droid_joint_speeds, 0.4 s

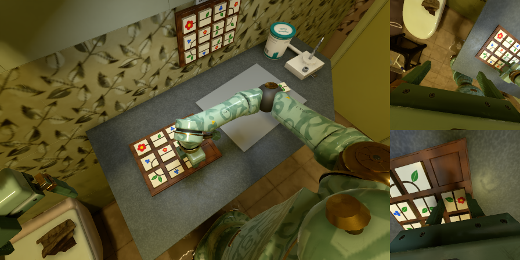R joints 74 29 -76 110 -150 123 141, 420 -97 31, 0 0 -100, -96 29 0, 51. L joints 135 43 -103 92 164 -128 95, 464 238 319, 0 0 -100, 0 -100 0, 110. Torso joints 340. Base. Camera 244 69 682, 33 -35 -88, -74 -67 -1

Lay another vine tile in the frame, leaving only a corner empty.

[0.01, 0.00, -0.01, 0.00, -0.01, 0.01, 0.00, 0.40, 0.00, 0.00, 0.00, 0.00, 0.00, 0.00, 0.00, 0.00, 0.000, 0.000, 0.000, 0.000]
